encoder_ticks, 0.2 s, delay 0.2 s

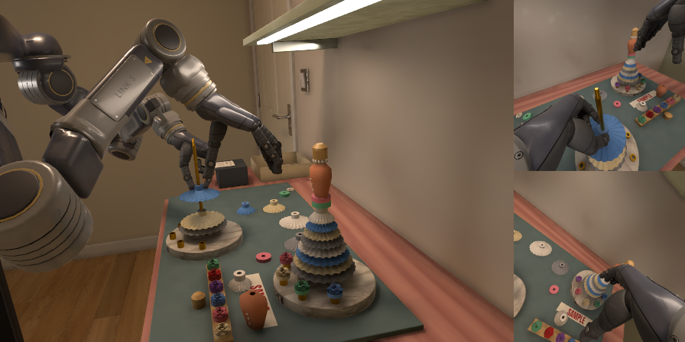R joints 47 65 -61 111 45 -98 42, 499 -197 1079, 0 0 -100, 100 0 0, 96, tips 15 -12 123, 21 106 124, 4 106 125, -13 107 122, -28 104 102. L joints 51 48 -86 119 41 -67 60, 426 15 998, -9 -49 -87, -98 17 0, 9, tips 15 -29 124, 16 -61 126, 7 -44 66, -10 -42 59, -22 -41 53. Torso joints 630. Base. Camera 422 -805 1245, 16 95 -27, 98 -19 -7
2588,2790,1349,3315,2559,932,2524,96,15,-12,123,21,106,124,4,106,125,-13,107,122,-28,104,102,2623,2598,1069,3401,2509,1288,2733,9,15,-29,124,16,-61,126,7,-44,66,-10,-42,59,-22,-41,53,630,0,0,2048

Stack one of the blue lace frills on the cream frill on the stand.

2587,2792,1350,3315,2560,931,2524,96,15,-12,123,21,106,124,4,106,125,-13,107,122,-28,104,102,2689,2533,966,3360,2442,1370,2691,0,16,-35,123,16,-55,124,6,-45,65,-10,-42,57,-21,-41,52,629,0,0,2048
